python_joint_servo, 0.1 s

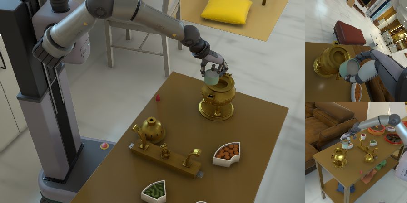R joints 139 -2 13 79 -1 -24 -10, 623 -37 221, 0 0 -100, 94 33 0, 47, tips 13 9 104, 20 68 105, 5 69 105, -9 36 47. Torso joints 750. Base. Camera 670 -1101 1071, -18 70 -69, 97 24 -1
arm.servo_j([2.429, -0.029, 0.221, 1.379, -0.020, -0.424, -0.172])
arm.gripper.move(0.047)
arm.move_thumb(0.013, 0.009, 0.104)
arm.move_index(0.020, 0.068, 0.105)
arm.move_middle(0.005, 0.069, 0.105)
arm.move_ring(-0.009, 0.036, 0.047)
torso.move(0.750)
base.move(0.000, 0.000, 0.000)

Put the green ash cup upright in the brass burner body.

arm.servo_j([2.260, -0.059, 0.306, 1.135, -0.045, -0.509, -0.260])
arm.gripper.move(0.033)
arm.move_thumb(0.014, 0.023, 0.103)
arm.move_index(0.019, 0.060, 0.104)
arm.move_middle(0.005, 0.062, 0.103)
arm.move_ring(-0.008, 0.035, 0.047)
